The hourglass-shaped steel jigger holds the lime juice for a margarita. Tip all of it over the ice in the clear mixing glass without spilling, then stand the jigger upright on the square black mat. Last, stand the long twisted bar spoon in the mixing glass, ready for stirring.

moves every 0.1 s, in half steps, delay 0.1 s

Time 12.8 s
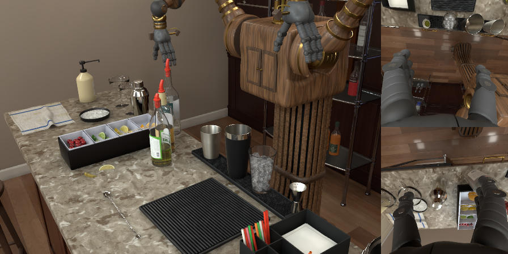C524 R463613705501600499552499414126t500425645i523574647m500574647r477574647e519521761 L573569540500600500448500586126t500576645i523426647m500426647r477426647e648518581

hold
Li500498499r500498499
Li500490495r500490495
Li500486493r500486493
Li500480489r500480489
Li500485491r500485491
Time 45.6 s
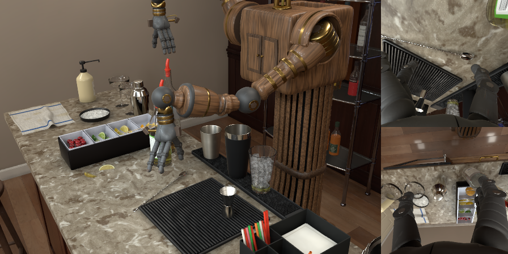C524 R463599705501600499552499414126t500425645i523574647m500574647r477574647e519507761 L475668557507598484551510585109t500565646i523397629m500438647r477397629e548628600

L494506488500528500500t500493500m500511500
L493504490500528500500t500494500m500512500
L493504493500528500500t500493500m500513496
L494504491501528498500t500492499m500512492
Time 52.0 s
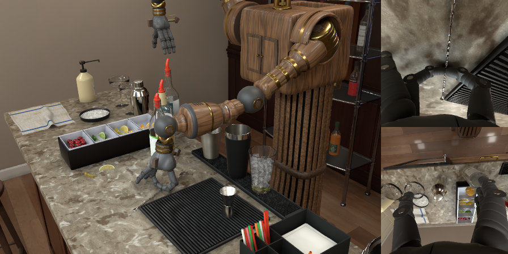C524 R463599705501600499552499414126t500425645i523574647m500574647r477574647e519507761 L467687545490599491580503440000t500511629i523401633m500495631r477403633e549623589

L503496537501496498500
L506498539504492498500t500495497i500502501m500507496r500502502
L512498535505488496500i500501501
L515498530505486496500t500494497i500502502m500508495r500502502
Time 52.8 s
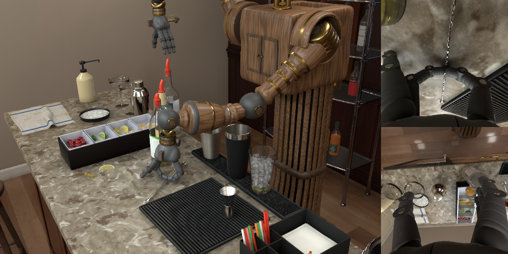C524 R463599705501600499552499414126t500425645i523574647m500574647r477574647e519507761 L471687560494600495589503455000t500511629i523406637m500495631r477406636e552633598

L512502518504490498500i500504502m500513492
L507504510t500494496i500503502m500510494
L504502505501498498500t500498499m500504498r500498499
Lt500501500i500503502m500499500
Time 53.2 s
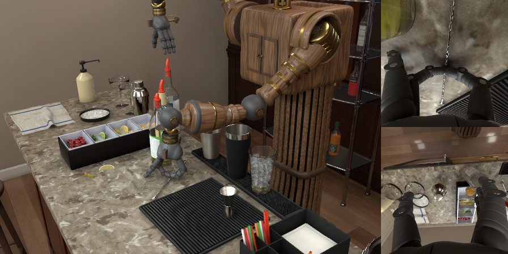C524 R463599705501600499552499414126t500425645i523574647m500574647r477574647e519507761 L473687563495600497592504461000t500511629i523409639m500495631r477411640e554636601

Lt500502500i500503502m500498500
Lt500504500m500496500
Lt500505500i500503502m500495500
Lt500510500i500493495m500488500r500494496
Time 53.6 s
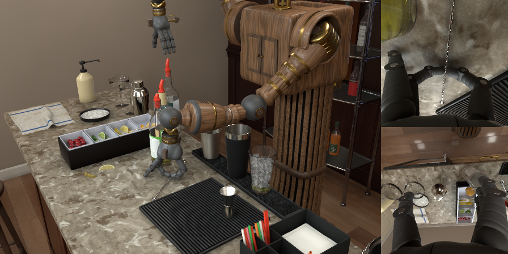C524 R463599705501600499552499414126t500425645i523574647m500574647r477574647e519507761 L473687564495600498592504462003t500513629i523410639m500493631r477409638e554636601

Lt500507500i500489491r500492494
Li500488490r500491493
Li500491492r500493494
Li500495495
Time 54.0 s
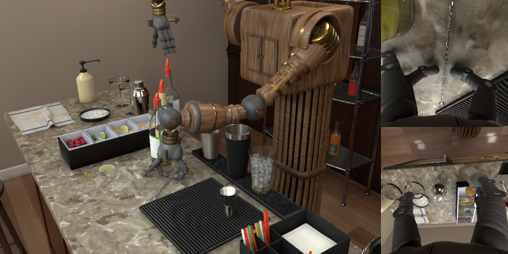C524 R463599705501600499552499414126t500425645i523574647m500574647r477574647e519507761 L473688564496600497592503461020t500520629i523403634m500482631r477401633e554636601

Li500496496r500497497
L501498498i500496496
L500496497i500496496
L497492490i500493494
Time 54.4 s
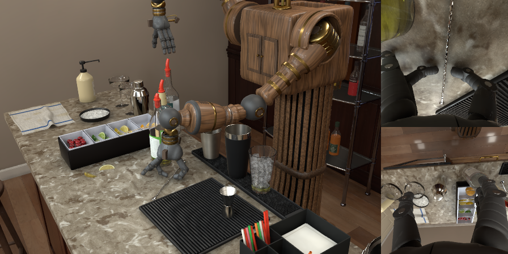C524 R463599705501600499552499414126t500425645i523574647m500574647r477574647e519507761 L473687563496600497592503461022t500521629i523402633m500481631r477398629e554636601

L492492480t500499500
L486492468i500496496
L483494458
L483496456
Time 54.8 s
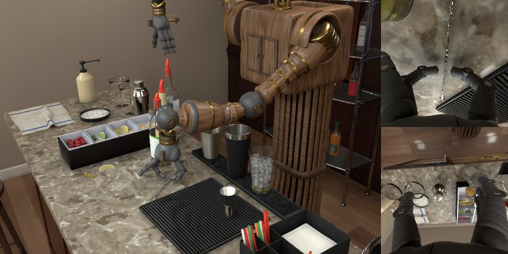C524 R463599705501600499552499414126t500425645i523574647m500574647r477574647e519507761 L471686558496600497592503461021t500520629i523398630m500481631r477397629e552632597

L486498465i500497497
L491498479i500496496
L497498490i500496496
hold
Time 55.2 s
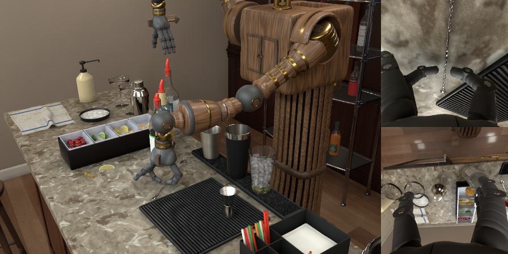C524 R463599705501600499552499414126t500425645i523574647m500574647r477574647e519507761 L468686551496600497592503461021t500520629i523401632m500481631r477397629e548623591

hold
hold
L500502500i500496496
L500506500
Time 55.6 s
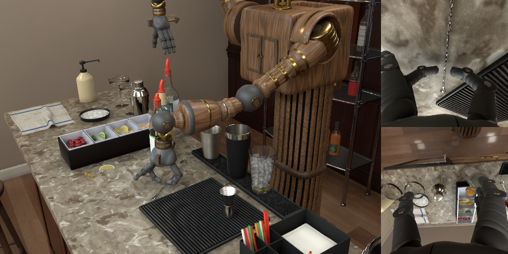C524 R463599705501600499552499414126t500425645i523574647m500574647r477574647e519507761 L468686551496600497592503461021t500520629i523401633m500481631r477397629e548622590

L500510500
L500512500i500496496
L500510500
L500506500
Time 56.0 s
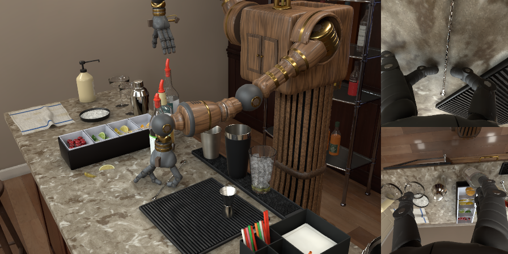C524 R463599705501600499552499414126t500425645i523574647m500574647r477574647e519507761 L468688551496600497592503461021t500520629i523402633m500481631r477397629e548622590

L502506501
Li500495495
Li500494495
Lt500497501i500496496m500504500
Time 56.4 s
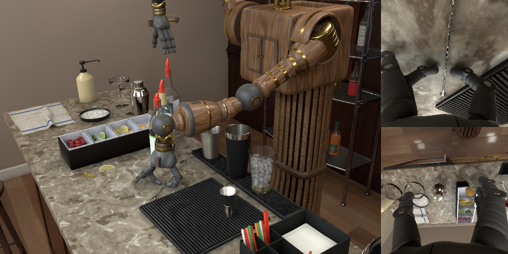C524 R463599705501600499552499414126t500425645i523574647m500574647r477574647e519507761 L468688551496600497592503461020t500520628i523401633m500481631r477397629e547622590

Lt500496501m500505500
Lm500505500
Lt500496500m500505500
Lm500505500
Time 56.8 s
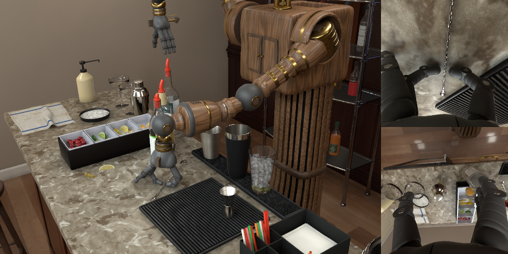C524 R463599705501600499552499414126t500425645i523574647m500574647r477574647e519507761 L468688551496600497592503461013t500517629i523401633m500486631r477397629e548622590

Lt500497500m500505500
Lt500497501m500505500
Lt500497501m500505500
Lt500496500m500505500
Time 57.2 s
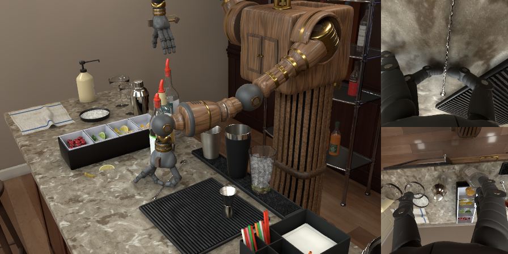C524 R463599705501600499552499414126t500425645i523574647m500574647r477574647e519507761 L468688551496600497592503461004t500514629i523402633m500491631r477397629e548622590

Lt500496500
Lt500496500
Lt500498499m500505497r500501501
Li500498498r500503503
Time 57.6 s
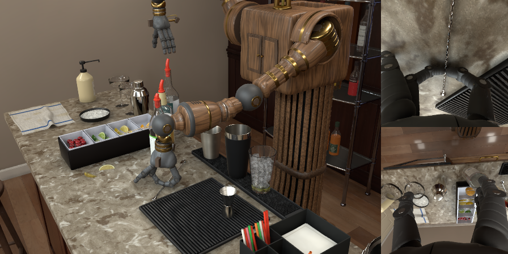C524 R463599705501600499552499414126t500425645i523574647m500574647r477574647e519507761 L468688551496600497592503461000t500511629i523402633m500494631r477397629e548622590

Lt500498499m500506497r500504504
L500504500t500498499i500499499r500505504
L502500501r500502501
L502496501
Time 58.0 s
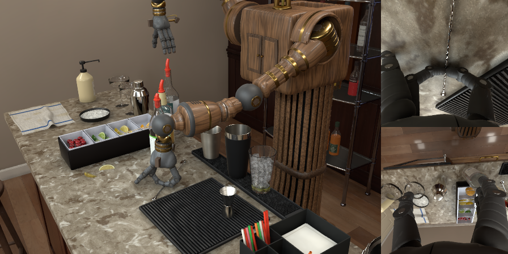C524 R463599705501600499552499414126t500425645i523574647m500574647r477574647e519507761 L468688551495600497592503461000t500511628i523402634m500495630r477402633e547622590

L500488500r500501501
L500480500
L502478501t500496498i500498498m500507496r500503502
L502484501
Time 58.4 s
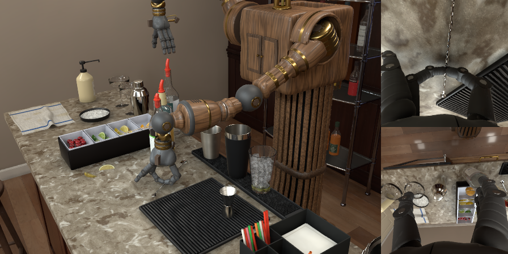C524 R463599705501600499552499414126t500425645i523574647m500574647r477574647e519507761 L468685551496600497592503461000t500511629i523404635m500495631r477403634e548622590

Lt500495497i500498499m500508495r500503502
hold
Lt500494497i500498498m500510494r500502502
hold
